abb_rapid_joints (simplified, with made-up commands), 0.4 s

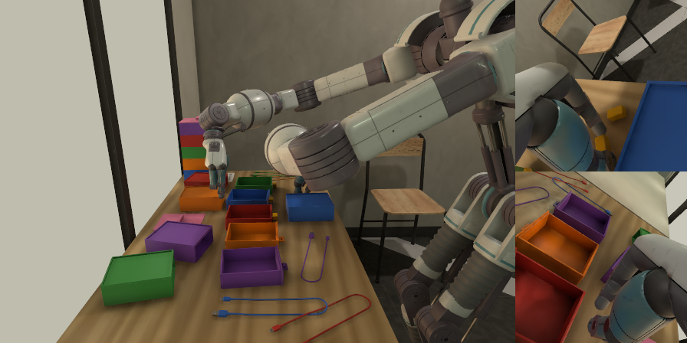R joints 87 36 -76 81 101 -63 -54, 745 -65 113, -2 -1 -100, -1 100 -1, 2, tips 22 42 153, 24 75 155, 8 54 93. L joints 86 16 -95 99 93 -52 -59, 460 -226 36, 6 -12 -99, 65 76 -5, 11, tips 21 -35 153, 23 -78 155, 9 -54 93. Torso joints 500. Base. Camera 591 970 509, 3 -95 -31, -100 -2 -3
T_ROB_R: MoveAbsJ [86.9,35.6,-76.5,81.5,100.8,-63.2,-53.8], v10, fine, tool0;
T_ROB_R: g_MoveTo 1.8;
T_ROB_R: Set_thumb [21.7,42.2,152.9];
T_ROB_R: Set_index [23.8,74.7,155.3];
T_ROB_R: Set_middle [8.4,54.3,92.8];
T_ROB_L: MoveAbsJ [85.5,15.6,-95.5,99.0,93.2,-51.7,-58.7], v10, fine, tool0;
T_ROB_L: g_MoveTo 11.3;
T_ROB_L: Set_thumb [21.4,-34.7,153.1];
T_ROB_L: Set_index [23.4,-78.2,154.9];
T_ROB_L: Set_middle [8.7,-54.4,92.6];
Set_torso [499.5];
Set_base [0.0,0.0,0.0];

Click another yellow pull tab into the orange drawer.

T_ROB_R: MoveAbsJ [86.9,35.4,-76.6,81.5,100.7,-63.2,-53.6], v10, fine, tool0;
T_ROB_R: g_MoveTo 2.0;
T_ROB_R: Set_thumb [21.8,42.0,153.0];
T_ROB_R: Set_index [23.9,74.6,154.9];
T_ROB_R: Set_middle [8.4,54.3,92.9];
T_ROB_L: MoveAbsJ [89.2,20.3,-93.4,105.3,93.4,-52.3,-52.6], v200, fine, tool0;
T_ROB_L: g_MoveTo 0.0;
T_ROB_L: Set_thumb [27.4,-82.6,130.8];
T_ROB_L: Set_index [32.5,-31.4,130.5];
T_ROB_L: Set_middle [8.8,-54.0,85.7];
